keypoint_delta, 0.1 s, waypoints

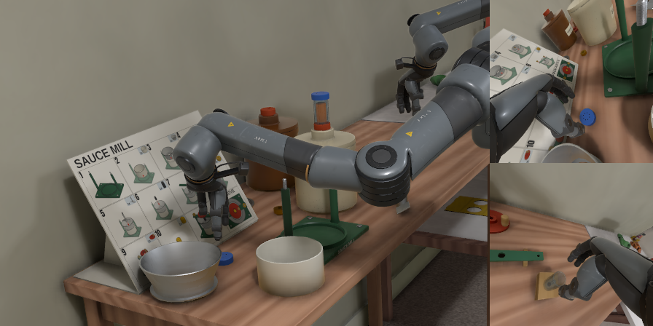R 417 510 2046, 0 100 -1, -21 1 98, 53, tips 17 12 124, 27 82 125, 6 82 125, -13 40 66. L -106 577 1460, 0 100 0, -4 0 -100, 57, tips 17 -10 124, 27 -83 125, 6 -84 124, -13 -40 67. Camera 660, -3 29 96, 100 9 0

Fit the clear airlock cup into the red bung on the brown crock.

R500531501502501495500501504i500500500m500500500r500501499 L500500501499501495499501504t500500500i500500500m500501500r500500499
